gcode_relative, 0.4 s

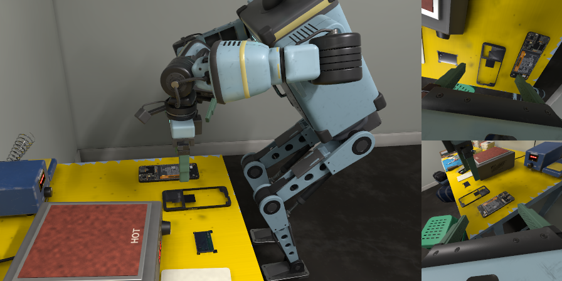R 445 239 118, 37 81 -45, 91 -41 1, 110. L 484 481 115, 0 0 -100, 1 -100 0, 110. Camera 547 1238 608, -15 -85 -50, -99 15 3

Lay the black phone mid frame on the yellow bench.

T2 G91 G1 X-1.0 Y-1.4 Z1.3
